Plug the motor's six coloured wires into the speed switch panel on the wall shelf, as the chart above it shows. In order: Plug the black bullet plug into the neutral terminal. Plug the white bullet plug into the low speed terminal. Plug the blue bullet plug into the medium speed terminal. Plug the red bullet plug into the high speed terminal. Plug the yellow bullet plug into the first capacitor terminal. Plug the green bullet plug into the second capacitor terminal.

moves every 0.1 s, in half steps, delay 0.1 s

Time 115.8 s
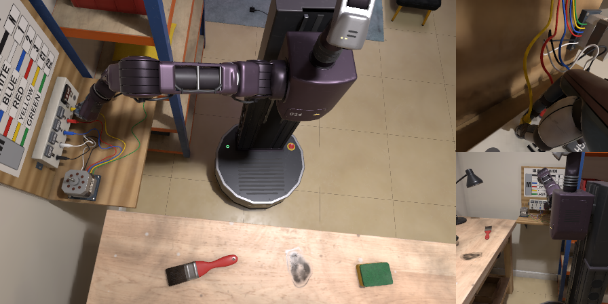C571 R391730364413544525496543410000t513531604i513548606m506538552r492536547l481535542e462649345

R504498500t500499500i500501500
Rt500498500i499502500
R507500499t500495500i496504499
R512496497t500492500i498507499m500499502r500500501l500500501e502500490
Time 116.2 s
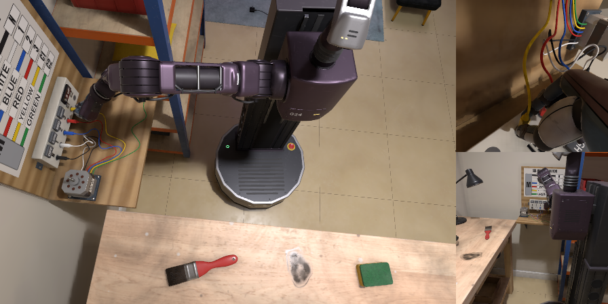C571 R391730365414544525496543410002t513530604i515550607m506538552r492536547l481535542e462649345

R521488497i498507498m500497504r500499504l500499503
R539476496499504502500t500497500i499504499m500499504r500499503l501498505
R560468500498512504500m500501505r500498505l501499503
R572468503495526506500i500499500m500500505r500500503l501498503e531462468
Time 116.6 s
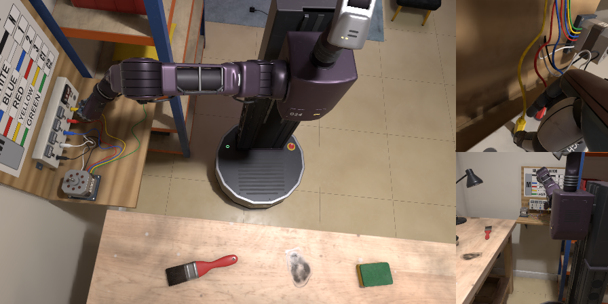C571 R397727364414543526494542410011t513523604i512557605m506536556r492535550l482534546e465644341

R572478507490544511500m500500504r500501503l501499502e531472462
R567490514488558512500m500499503r500500502l501499502e528482460
R559496517487562514500e523490465
R553500519487564514500m499500502l500500501e520498463
